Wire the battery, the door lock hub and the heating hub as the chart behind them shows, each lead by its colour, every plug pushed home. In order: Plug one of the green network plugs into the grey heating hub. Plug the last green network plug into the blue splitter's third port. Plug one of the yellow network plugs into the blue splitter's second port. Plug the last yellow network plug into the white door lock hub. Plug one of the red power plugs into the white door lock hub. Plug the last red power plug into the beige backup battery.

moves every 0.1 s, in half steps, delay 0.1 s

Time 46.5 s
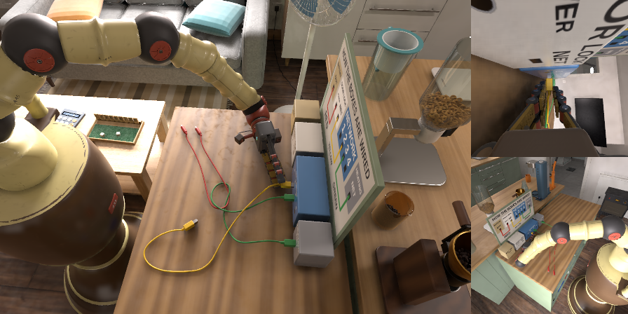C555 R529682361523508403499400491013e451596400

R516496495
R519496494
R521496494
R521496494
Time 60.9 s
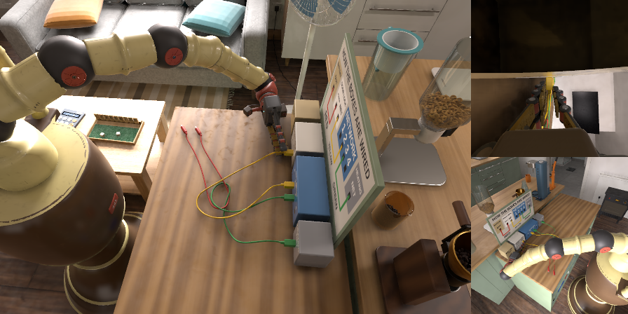C555 R533682389516507402499400492013e452610415

hold
R497496496
R495496496
R495496496500498500500
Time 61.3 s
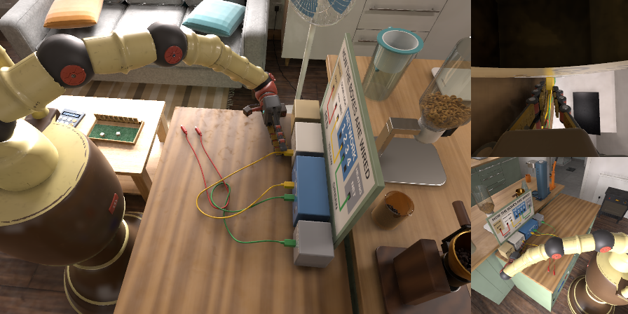C555 R533682389516508402499400492013e451609415

hold
R495496497
hold
R495498497501500498514
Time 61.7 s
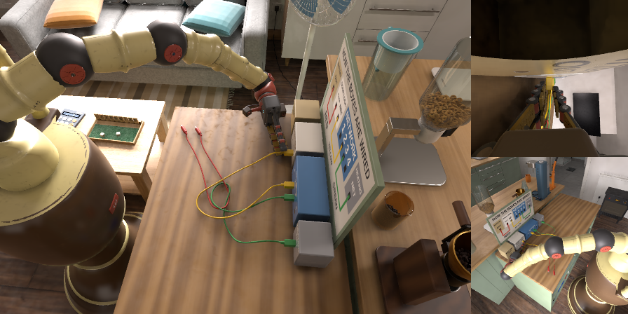C555 R533682389517508402499400492013e451608415

R495498497501500498511
hold
hold
R496496498
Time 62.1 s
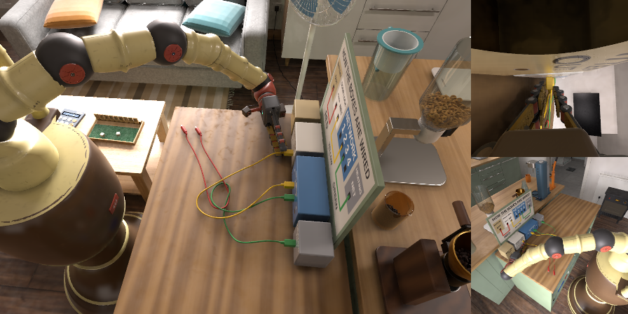C555 R532682389517508402498400492022e451608415

hold
hold
R496494505502500501500
R490492511
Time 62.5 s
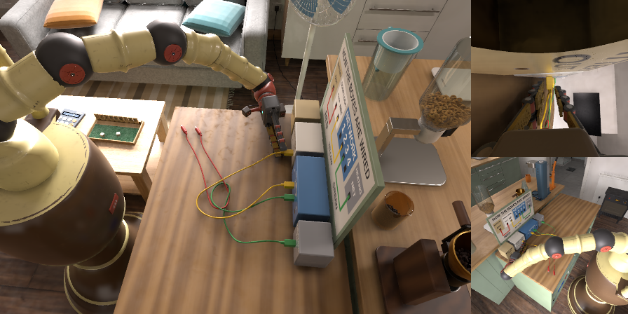C555 R532682389517508402499400491024e451608415

R480480519510500503500
R464468523520500505500
R450450525533500510500
R436446522541498516500
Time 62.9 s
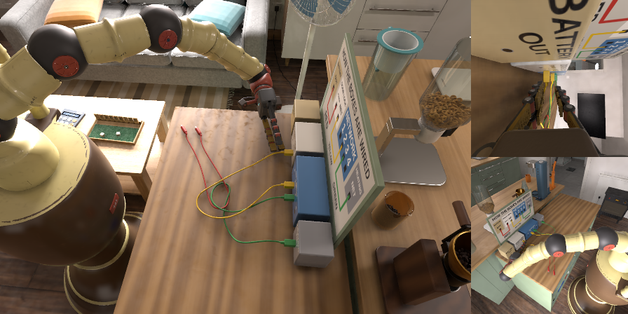C555 R526678394517521404503402479024e447593416

R431452518542494527500
R432468516540490537504
R439486515533484545500
R446496516529478550500
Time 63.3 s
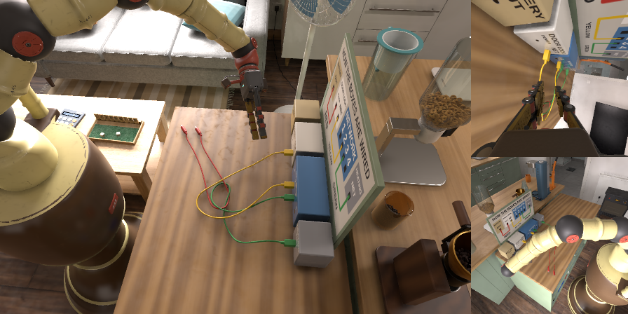C555 R513671397517549414527414456024e437566412

R446500516526472551500
R446500516527470549504
R444500515528466547500
R445500513529464545500
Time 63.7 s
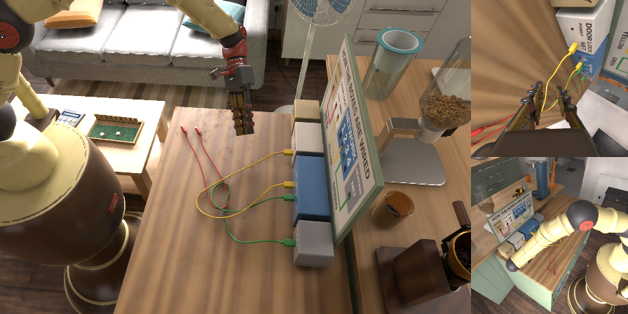C555 R502672401514569428564439453028e429552407

R445500513528462543500
R445502513527460540500
R446502514529458536503
R447502512530456535500
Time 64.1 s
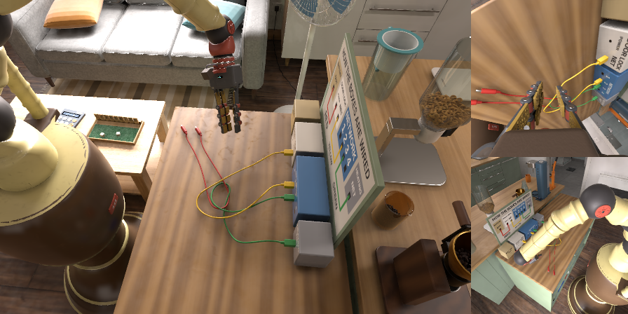C555 R492673404510584446589468467031e421541400

R447502512531454533496
R446502511531452528500
R447502512532450527500
R446504511531450522506
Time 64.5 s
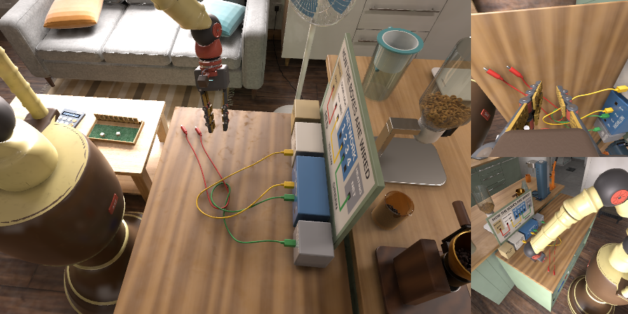C555 R481674407506595468600492496027e414532392

R447508512532450520500
R448514510531450518500
R454522508530454512500
R461526507525460508500
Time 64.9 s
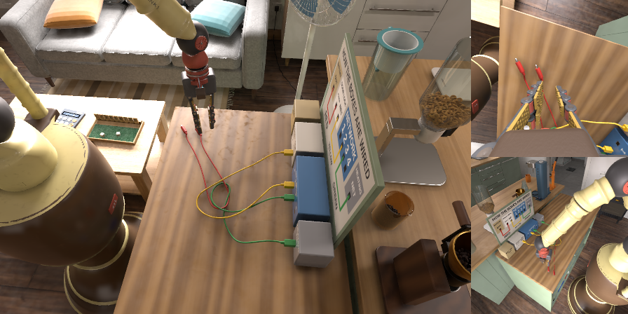C555 R471678410502599490596501529027e410527386

R471522506518470504500
R481514502512482503500
R491506500505492503500
Re513498504
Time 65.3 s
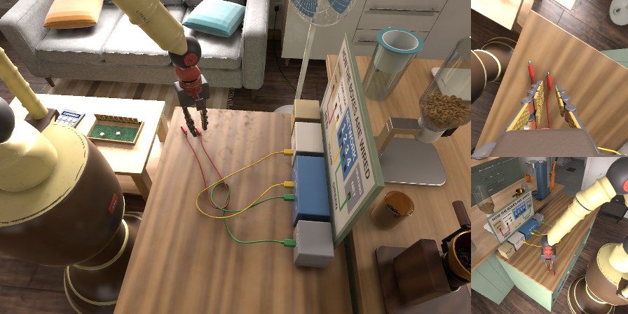C555 R467682411500600499590500543027e410527384

hold
hold
R496498498500506500500
R496500498500512500497
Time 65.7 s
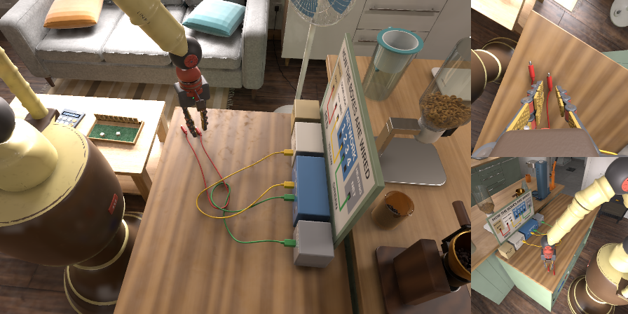C555 R466682411500600499591500542027e411527384

R498506499502518501500
R499510497503518499500
R499516497500512500500
R496520498
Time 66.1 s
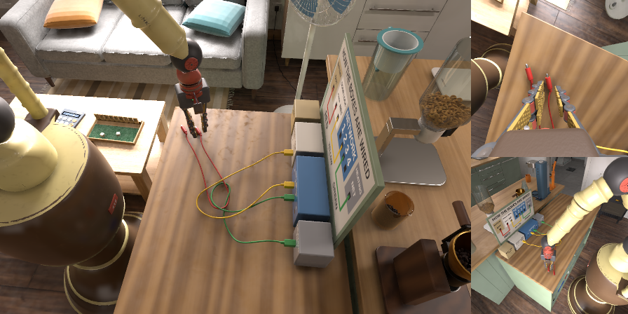C555 R467684410500600500595500532024e412528385

R498518499
R496512498
R498504499501500498500
hold
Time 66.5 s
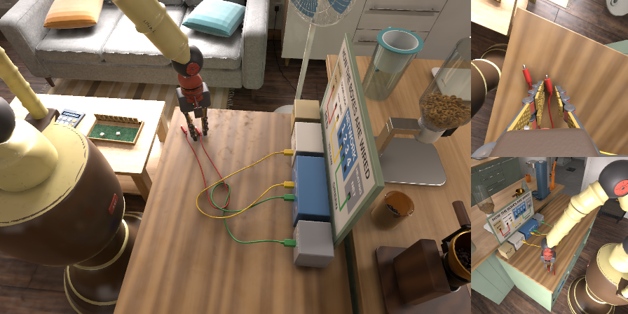C555 R467687411500600500595500532024e414530386

R496498498
R496498498500500500476
hold
hold
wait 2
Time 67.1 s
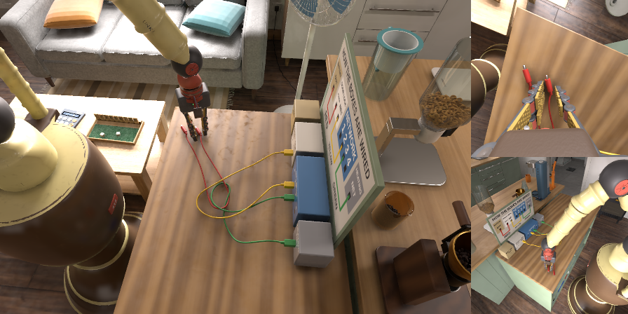C555 R466688411500600500595500532023e414530386

hold
hold
hold
hold
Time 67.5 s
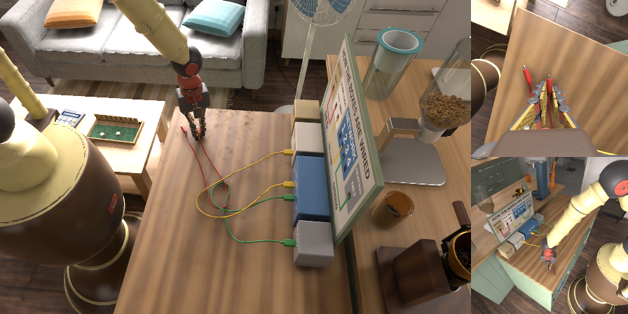C555 R466688411500600500595500532011e414530386

hold
hold
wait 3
R498496495
hold
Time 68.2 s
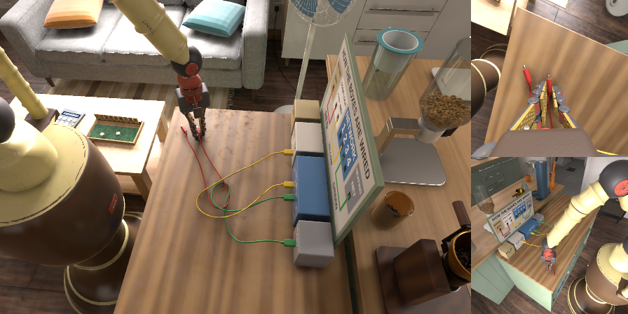C555 R466688410500600500595500532010e414530386

hold
R498496499
hold
hold
R499490497500502500500
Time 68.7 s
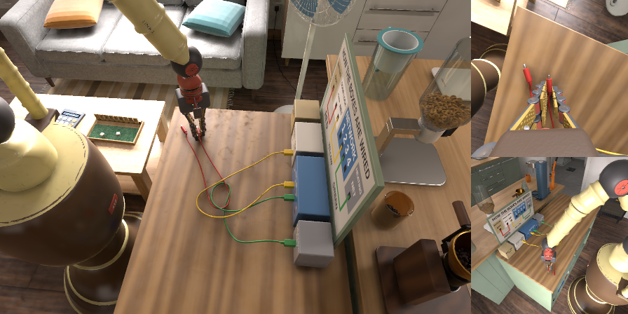C555 R466688410500600500595500532010e414530386

R501480498500506500500
R506466496500512500500
R513458495500520500500
R523456494500532500500
